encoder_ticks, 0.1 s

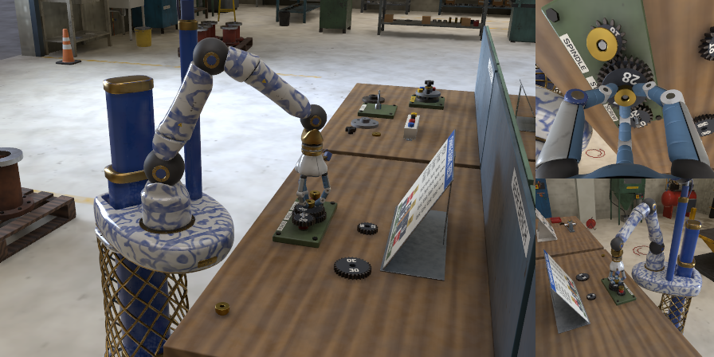R joints -54 18 7 110 -3 52 73, 268 357 934, 0 -1 -100, 98 -18 0, 25, tips 0 -20 146, 17 11 146, -18 11 146. Torso joints 488. Base. Camera 1531 -662 1648, -77 53 -37, 56 83 1
1428,2252,2123,3304,2014,2642,2880,25,0,-20,146,17,11,146,-18,11,146,488,0,0,2048

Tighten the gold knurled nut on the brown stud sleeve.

1376,2247,2063,3307,2036,2640,3209,11,0,-4,139,0,-1,136,-1,0,136,488,0,0,2048
